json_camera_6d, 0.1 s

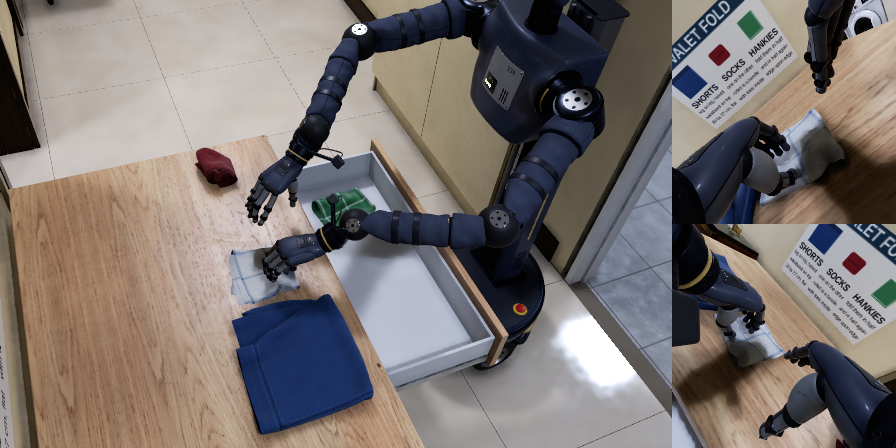R -147 -31 1607, -20 76 62, -65 37 -67, 96, tips 15 -12 123, 21 104 125, 4 106 126, -12 107 122, -28 104 102. L -134 107 1542, -42 67 61, 88 13 47, 28, tips 15 -27 124, 21 -69 125, 4 -70 126, -12 -70 121, -27 -72 109. Base. Camera 2046, 6 -67 -74
{"right": {"position": [-0.147, -0.031, 1.607], "rotation": [0.736, 0.534, -0.417, -0.647, 0.370, -0.667], "gripper": 0.096, "thumb": [0.015, -0.012, 0.123], "index": [0.021, 0.104, 0.125], "middle": [0.004, 0.106, 0.126], "ring": [-0.012, 0.107, 0.122], "little": [-0.028, 0.104, 0.102]}, "left": {"position": [-0.134, 0.107, 1.542], "rotation": [-0.232, -0.731, 0.642, 0.875, 0.131, 0.466], "gripper": 0.028, "thumb": [0.015, -0.027, 0.124], "index": [0.021, -0.069, 0.125], "middle": [0.004, -0.070, 0.126], "ring": [-0.012, -0.070, 0.121], "little": [-0.027, -0.072, 0.109]}, "base": [0.000, 0.000, 0.000]}

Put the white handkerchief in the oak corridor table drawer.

{"right": {"position": [-0.147, -0.031, 1.606], "rotation": [0.735, 0.534, -0.417, -0.647, 0.369, -0.667], "gripper": 0.096, "thumb": [0.015, -0.012, 0.123], "index": [0.021, 0.106, 0.124], "middle": [0.004, 0.106, 0.126], "ring": [-0.012, 0.107, 0.122], "little": [-0.028, 0.104, 0.103]}, "left": {"position": [-0.116, 0.096, 1.555], "rotation": [-0.275, -0.725, 0.632, 0.865, 0.101, 0.492], "gripper": 0.031, "thumb": [0.015, -0.023, 0.125], "index": [0.021, -0.069, 0.125], "middle": [0.004, -0.070, 0.126], "ring": [-0.012, -0.070, 0.122], "little": [-0.027, -0.072, 0.109]}, "base": [0.000, 0.000, 0.000]}
